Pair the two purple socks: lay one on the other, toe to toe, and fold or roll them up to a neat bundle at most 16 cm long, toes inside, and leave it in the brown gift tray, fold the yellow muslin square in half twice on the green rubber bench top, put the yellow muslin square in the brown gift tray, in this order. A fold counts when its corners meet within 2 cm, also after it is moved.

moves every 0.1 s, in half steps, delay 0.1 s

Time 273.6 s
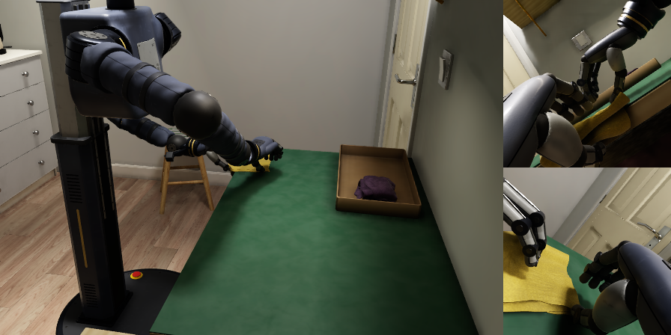C523 R511632575526583550539444573030t515524624i521569625m504569625r487570621l473572609e475563468 L489637587578554468450584521045t515482624i521423626m504423625r487423622l472422609e374604641

L497496502499500498500t501491499i500505499m500502500r500505500l500504500
L497494502t500496500i500505500m500505500l500504500
L498494501m500505500
L500494500t499498500i500504500m500505500r500503500l500504500
Rt498494501 L500496500t499500500i500501500m501500500r500505500l500505500
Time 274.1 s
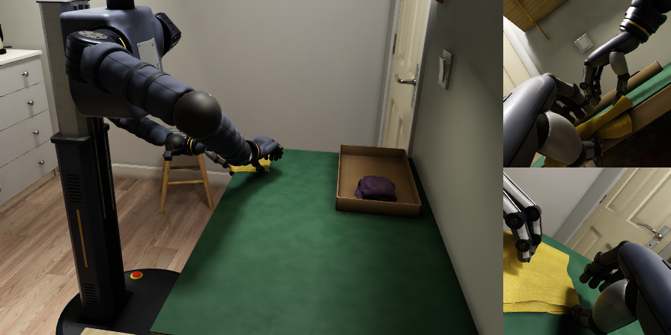C523 R511632575526583550539444573030t515524624i521569625m504569625r487570621l473572609e475563468 L488636587578553468451585521033t515476624i521430626m504428625r488429622l472427609e373603642

L502496499t500495499i500504499m500501500r500505500l501505500
Lt500499500i500502500m500503500r500501500l501500500
Lt501496500i500503500m500502500r500502500l500502500
Lt501490498i500505499m500503499r500503500l500503500
Lt500499500i500501500m500501500r500502500l500503500
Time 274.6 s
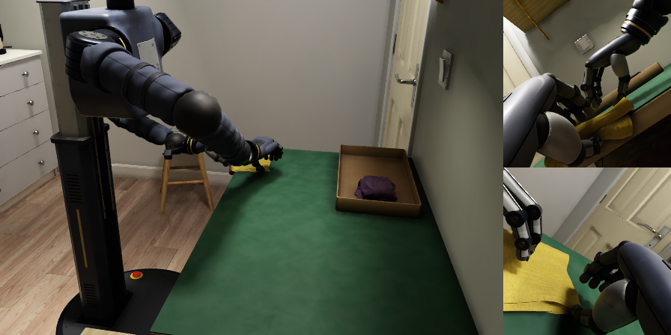C523 R511632575526583550539444573030t515524624i521569625m504569625r487570621l473572609e475563468 L488635587578553468451585521026t515473624i521434625m504432625r488434622l473432609e373603642

Lt499504501i500497501r500497500l500497500
Li500496501
Li500498500
Lt500501500
Lt500498500i500502500r500501500l500501500
L501502502t501496499r500506500l500505500
